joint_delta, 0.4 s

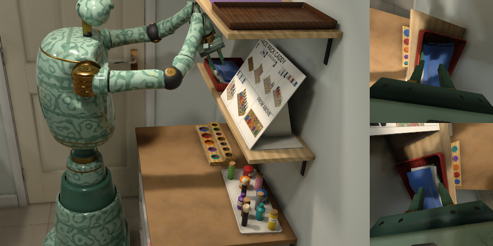R joints 95 8 -53 73 107 -140 14, 603 -64 1238, 44 1 -90, -90 1 -44, 35. L joints 96 15 -55 76 111 -139 11, 602 107 1243, 44 0 -90, 90 -2 44, 35. Torso joints 373. Base. Camera 154 -1751 1896, 16 86 -48, 99 -16 4

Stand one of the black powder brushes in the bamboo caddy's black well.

R529512484521550480538500 L530510486515543486530500 B500500500
